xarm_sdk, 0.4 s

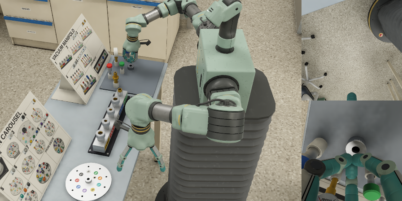R 409 -521 917, 10 -11 -99, 31 95 -8, 0, tips 0 -7 146, 6 5 147, -7 4 146. L 326 358 1162, 0 0 -100, 0 -100 0, 142, tips 0 82 147, 71 -41 147, -71 -41 147. Base. Camera 298 1178 2190, 0 -73 -68, -100 -1 1
right.set_servo_cartesian([408.8, -520.5, 916.6, -175.6, 7.1, 162.7])
right.set_gripper_position(0)
right.move_thumb(0.0, -7.3, 146.4)
right.move_index(5.8, 4.7, 147.0)
right.move_middle(-7.3, 4.0, 146.4)
left.set_servo_cartesian([326.1, 358.1, 1162.5, 179.9, 0.0, 0.1])
left.set_gripper_position(850)
left.move_thumb(0.0, 82.0, 146.6)
left.move_index(71.1, -41.1, 146.5)
left.move_middle(-71.1, -41.0, 146.5)
base.move(0.0, 0.0, 0.0)

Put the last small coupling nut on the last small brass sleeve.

right.set_servo_cartesian([409.0, -518.2, 911.6, -179.6, 0.3, 162.4])
right.set_gripper_position(289)
right.move_thumb(0.0, -33.0, 146.6)
right.move_index(27.9, 17.7, 147.0)
right.move_middle(-26.0, 15.2, 146.5)
left.set_servo_cartesian([326.0, 358.0, 1162.4, 179.9, 0.0, 0.1])
base.move(0.1, 0.1, 0.0)
